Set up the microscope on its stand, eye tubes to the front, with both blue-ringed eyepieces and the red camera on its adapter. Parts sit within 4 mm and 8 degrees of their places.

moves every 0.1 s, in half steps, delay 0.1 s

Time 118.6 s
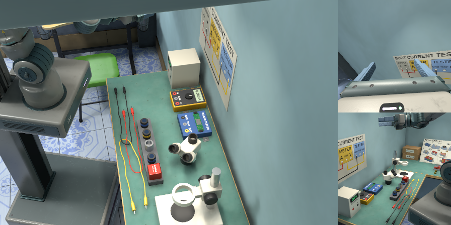C549 R484678535576507565561527426110e362638514

hold
R503508494
R509520486
R516540470496498501500
R523560455494498503500
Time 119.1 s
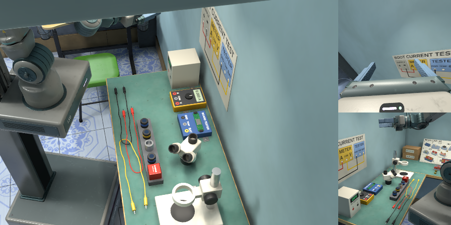C549 R486682533575508565562527426110e366637513

R531582441489496506500
R537598429483492508500
R539604425477490508500
R539606422476490510500
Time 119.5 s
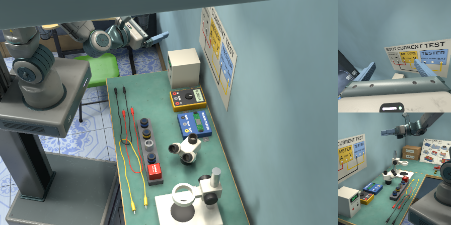C549 R492698521572516567563523426110e381635510

R537606424474490511500
R537608424474490511466
R539608422474490511500
R537606421476490510500
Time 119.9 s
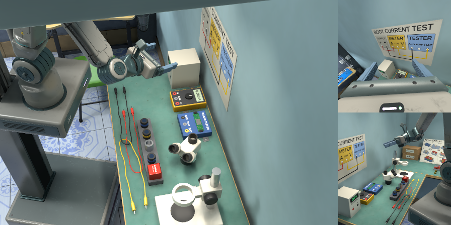C549 R499720505565534568568515428084e406638502

R537606421476490510500
R537608421474492511500
R537608424474492511500
R537606424474490511500
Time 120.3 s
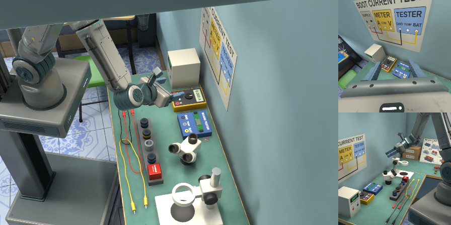C549 R506742489557550565572508431076e426647492

R537606421474490511500
R537608421474490511500
R536602431477492508500
R533592442482494507500
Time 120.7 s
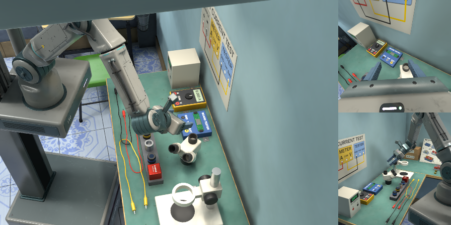C549 R515767471547566559577502436076e446664482

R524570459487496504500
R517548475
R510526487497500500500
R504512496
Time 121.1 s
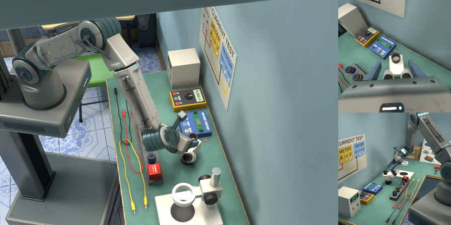C549 R518778465544570556578500438076e452673478

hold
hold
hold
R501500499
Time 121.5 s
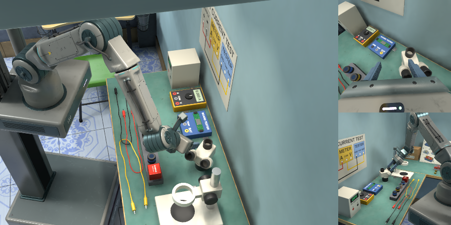C549 R519778465544570555578500438076e453673478

R510500496500498500500
R523500489500496500500
R541500482500492500500
R552502476499488499500e528544492
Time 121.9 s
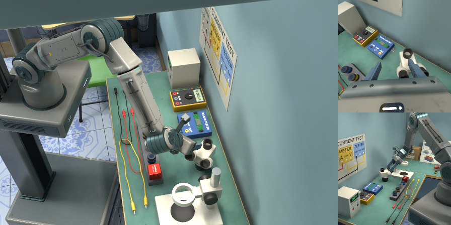C549 R522778463543571556579500439076e454675478

R554504478499488499500
R547510482499490499500
R533522493
R520538503500498500500
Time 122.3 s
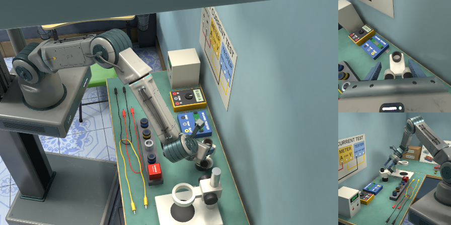C549 R532780459539571559584499446076e460686475

R513544513
R511544514
R511540517
R510534518
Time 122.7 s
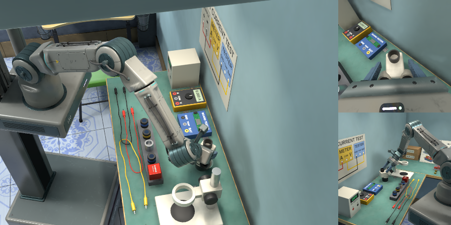C549 R535788461539571559584499446076e462691474

R508526517
R507520513
R506512509
hold
